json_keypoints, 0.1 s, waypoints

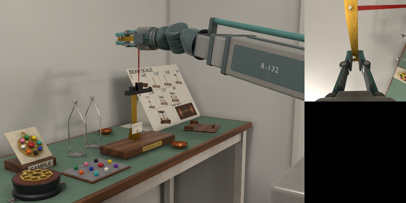R 785 -174 393, 100 -3 0, 0 0 -100, 13. Base. Camera -23 765 385, 58 -80 -16, -81 -59 0
{"arm": {"points": [664.8, -171.1, 393.5, 784.8, -174.2, 410.0, 784.8, -174.2, 376.9]}, "base": [0.0, 0.0, 0.000]}

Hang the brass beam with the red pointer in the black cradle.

{"arm": {"points": [664.6, -171.2, 346.8, 784.7, -173.7, 355.6, 784.5, -173.7, 335.1]}, "base": [-0.4, -0.1, 0.000]}
